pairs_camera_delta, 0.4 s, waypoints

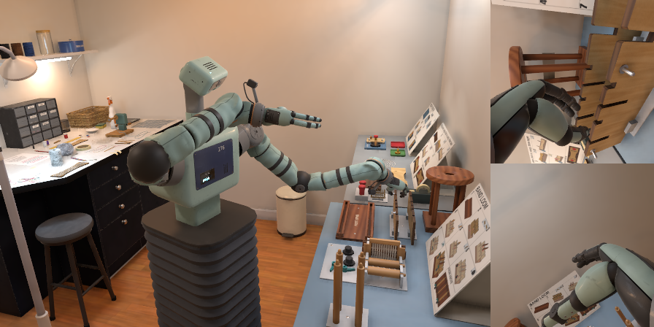R 161 -123 1045, 83 -1 55, 53 32 -79, 81, tips 13 -10 103, 18 89 104, 3 90 105. L 625 126 1607, 25 51 82, -95 -6 32, 25, tips 13 -20 104, 20 -58 106, 5 -58 105. Base. Camera 818, -6 -94 -33

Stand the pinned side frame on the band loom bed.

R: position x=+0 y=+0 z=+0 | L: position x=+4 y=+46 z=+15 rotation rx=-0.1 ry=+0.0 rz=+0.0 grip=+1 thumb thumb_x=-1 thumb_y=+0 thumb_z=+0 index index_x=+0 index_y=+0 index_z=+0 middle middle_x=+0 middle_y=+0 middle_z=+0 | base forward=+0 left=+0 turn_left=+0.0
